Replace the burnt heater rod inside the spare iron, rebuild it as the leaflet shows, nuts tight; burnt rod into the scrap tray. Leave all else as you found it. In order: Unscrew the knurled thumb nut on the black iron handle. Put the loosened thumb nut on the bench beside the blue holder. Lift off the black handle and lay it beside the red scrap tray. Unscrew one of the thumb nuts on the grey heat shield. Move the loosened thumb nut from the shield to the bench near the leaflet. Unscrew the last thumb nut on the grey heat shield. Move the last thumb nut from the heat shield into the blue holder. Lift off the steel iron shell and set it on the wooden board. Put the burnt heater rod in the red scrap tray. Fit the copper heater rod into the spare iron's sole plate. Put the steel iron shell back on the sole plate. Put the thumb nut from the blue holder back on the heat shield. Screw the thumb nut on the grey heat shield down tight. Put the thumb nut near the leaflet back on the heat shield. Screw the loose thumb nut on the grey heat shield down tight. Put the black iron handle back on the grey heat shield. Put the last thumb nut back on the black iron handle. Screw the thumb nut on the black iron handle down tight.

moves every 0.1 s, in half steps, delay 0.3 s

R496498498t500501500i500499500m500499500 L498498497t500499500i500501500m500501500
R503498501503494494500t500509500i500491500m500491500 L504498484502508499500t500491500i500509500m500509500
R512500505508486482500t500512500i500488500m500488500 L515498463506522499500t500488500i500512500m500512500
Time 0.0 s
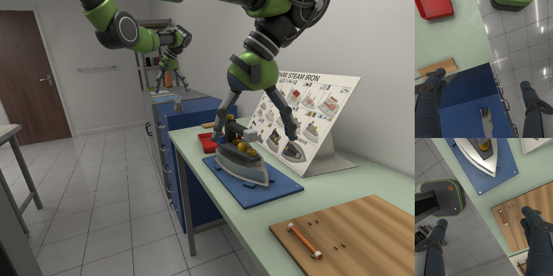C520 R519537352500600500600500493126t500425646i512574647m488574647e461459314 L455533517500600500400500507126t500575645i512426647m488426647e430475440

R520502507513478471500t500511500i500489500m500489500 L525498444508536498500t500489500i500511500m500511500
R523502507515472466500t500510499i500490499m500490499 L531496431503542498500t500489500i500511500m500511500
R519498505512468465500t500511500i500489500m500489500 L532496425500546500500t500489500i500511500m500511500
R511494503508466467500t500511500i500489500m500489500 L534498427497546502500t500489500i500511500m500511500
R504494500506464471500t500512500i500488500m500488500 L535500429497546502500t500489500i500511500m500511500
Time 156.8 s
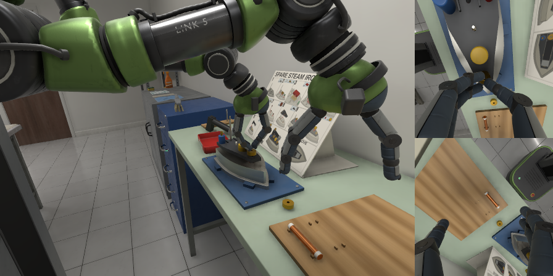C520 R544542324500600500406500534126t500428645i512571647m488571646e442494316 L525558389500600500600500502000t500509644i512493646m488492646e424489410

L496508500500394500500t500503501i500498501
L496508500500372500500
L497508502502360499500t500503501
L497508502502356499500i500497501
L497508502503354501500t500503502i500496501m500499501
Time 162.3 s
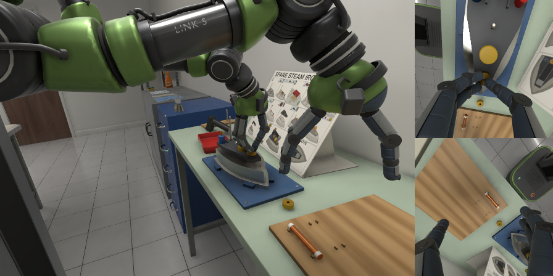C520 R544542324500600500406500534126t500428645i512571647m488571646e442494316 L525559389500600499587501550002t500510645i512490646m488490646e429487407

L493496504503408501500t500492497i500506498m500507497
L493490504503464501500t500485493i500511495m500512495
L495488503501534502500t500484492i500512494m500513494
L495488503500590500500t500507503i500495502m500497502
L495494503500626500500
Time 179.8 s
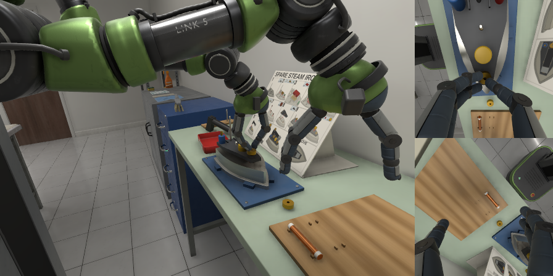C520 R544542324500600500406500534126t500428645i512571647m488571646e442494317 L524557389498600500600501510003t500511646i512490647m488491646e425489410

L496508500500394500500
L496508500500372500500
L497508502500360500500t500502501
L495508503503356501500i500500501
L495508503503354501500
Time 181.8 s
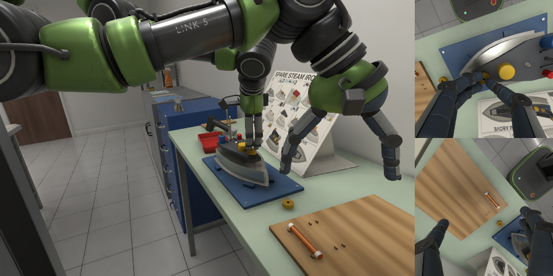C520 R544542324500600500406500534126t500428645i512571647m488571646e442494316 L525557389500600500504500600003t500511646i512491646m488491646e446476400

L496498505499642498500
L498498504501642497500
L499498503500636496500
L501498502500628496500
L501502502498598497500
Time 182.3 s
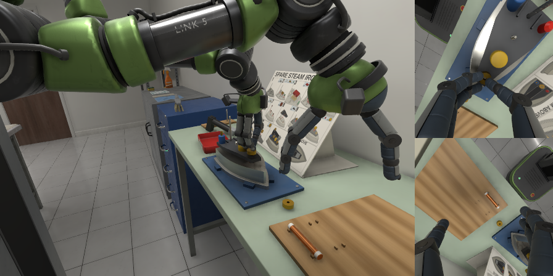C520 R544542324500600500406500534126t500428645i512571647m488571646e442494316 L524557389498600499574502568003t500511646i512491646m488491646e432485405

L501510502498558497500
L498514501498502497500
L498510501499448498500
L496510500500406500500t500501500
L496510500501380502500
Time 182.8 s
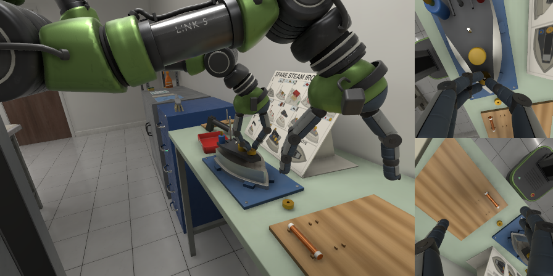C520 R544542324500600500406500534126t500428645i512571647m488571646e442494317 L525558389499600500600501494003t500511646i512491646m488491646e424489411

L497508502500364500500
L495508503500358500500
L495508503502354499500t500502501
L495508503503354501500
L495506503504366502500m500499501
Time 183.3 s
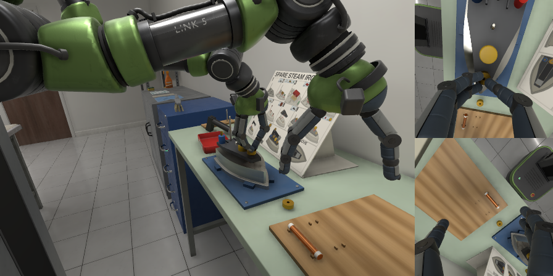C520 R544542324500600500406500534126t500428645i512571647m488571646e442494317 L525558389500600499581501558002t500510645i512491646m488491646e432485405

L493496504504408502500i500499501
L493490504501464502500t500502502
L493490504501536502500
L495492503500590500500t500501501
L495494503500624500500t500499500
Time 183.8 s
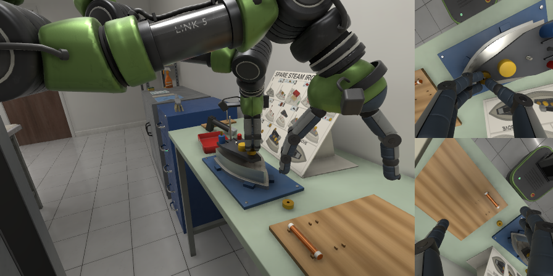C520 R544542324500600500406500534126t500428645i512571647m488571646e442494317 L525558389500600499511500599003t500511645i512491646m488491646e445477400

L495496503501638497500t500498499
L497496502501642497500
L499498503501642497500
L501498502501634497500
L502498503498624497500
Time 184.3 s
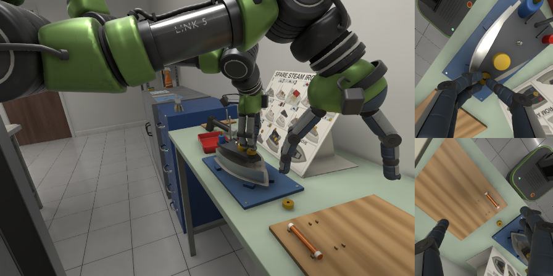C520 R544542324500600500406500534126t500428645i512571647m488571646e442494316 L525557389499600499562501579004t500512646i512490647m488490647e435484404

L501504502498590497500
L499512503
L498514501499490498500
L497510502499438498500
L497510502500400500500m500501499
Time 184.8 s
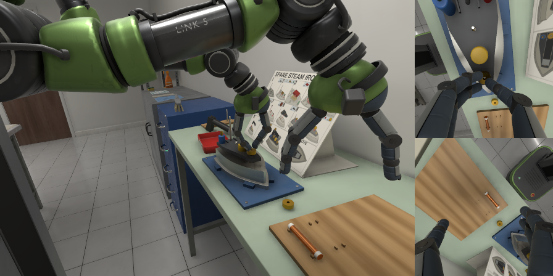C520 R544542324500600500406500534126t500428645i512571647m488571646e442494316 L525558389499600500600501499003t500511646i512490647m488490647e425489410

L496510500500376500500
L498510501500362500500
L497508502502356499500
L497508502503354501500t500501501
L496508500503354501500m500499501
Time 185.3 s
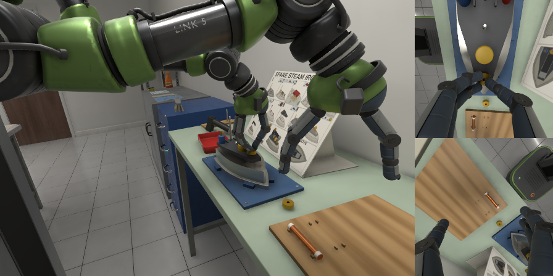C520 R544542324500600500406500534126t500428645i512571647m488571646e442494317 L525558389499600499593501536003t500510645i512490647m488491646e427488408

L495504503503374501500
L494496501503416501500
L492490502503478501500
L492490502501548502500t500501501
L495492503500600500500
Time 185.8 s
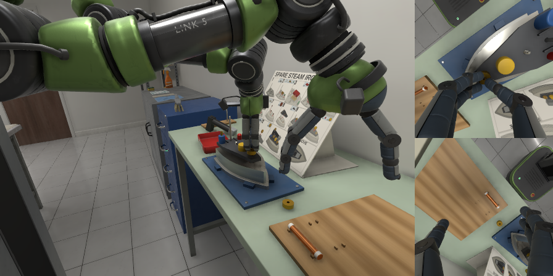C520 R544542324500600500406500534126t500428645i512571647m488571646e442494317 L525558389501600499521501598002t500510645i512491646m488490647e443478401

L495494503500630500500
L495496503502640499500
L498498504501642497500
L500498504501640497500
L502498503498634497500
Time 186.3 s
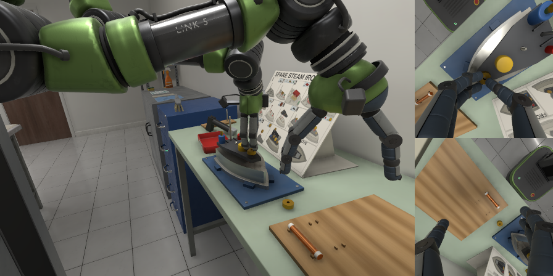C520 R544542324500600500406500534126t500428645i512571647m488571646e442494316 L525557389499600499548501588004t500511646i512490647m488490647e437483403

L502498503498620497500
L501506502498582497500
L499514503500534496500
L498514501499474498500
L496510500500426500500t500500499
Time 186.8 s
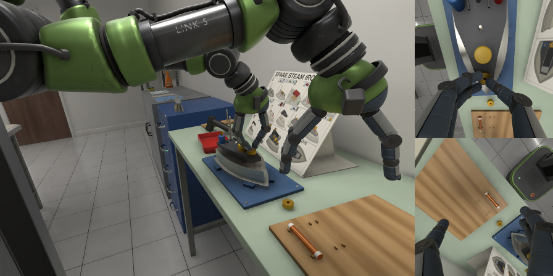C520 R544542324500600500406500534126t500428645i512571647m488571646e442494316 L525557389498600500600502509004t500511646i512490647m488490647e425489410

L496510500500390500500
L496510500500370500500
L497508502500360500500
L497508502502356499500t500499501i500499500
L497508502503354501500
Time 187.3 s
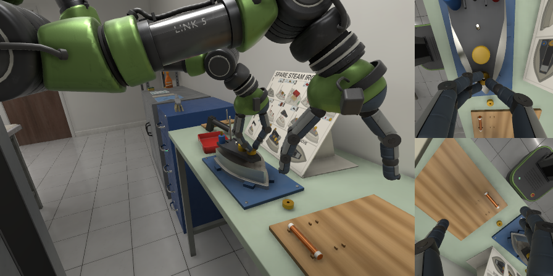C520 R544542324500600500406500534126t500428645i512571647m488571646e442494317 L525558389500600500597501524003t500511645i512491647m488491647e426488409

L497508502503354501500
L494502501503386501500
L494494501503430501500
L492490502
hold
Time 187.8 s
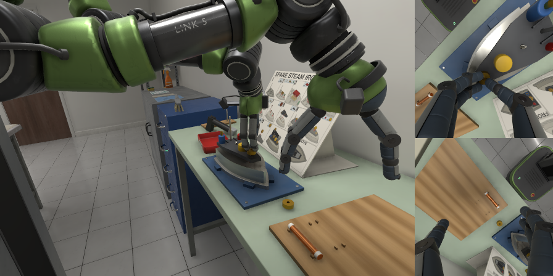C520 R544542324500600500406500534126t500428645i512571647m488571646e442494317 L525558389500600499533501595003t500511645i512490646m488491647e441480401

hold
hold
hold
hold
hold
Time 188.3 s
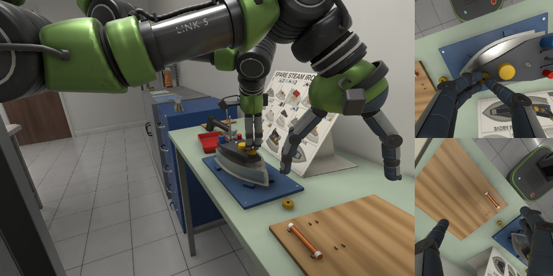C520 R544542324500600500406500534126t500428645i512571647m488571646e442494316 L525557389500600500503500600003t500510646i512490646m488490647e446477400

L500500500500546500500
L498498501498592501500
L496498500500628500500
L495496503500638500500
L495498503501642497500
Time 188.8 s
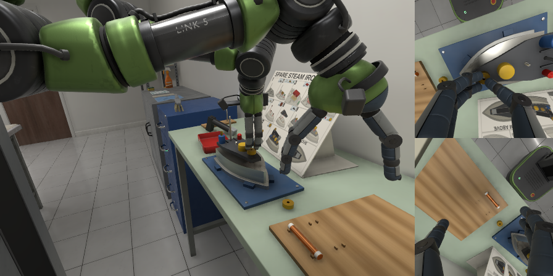C520 R544542324500600500406500534126t500428645i512571647m488571646e442494316 L525557389500600500508500600003t500510646i512490646m488490647e445477400

L498498504501642497500
L499498503500638496500
L501498502498630497500
L502504503498598497500
L501512502
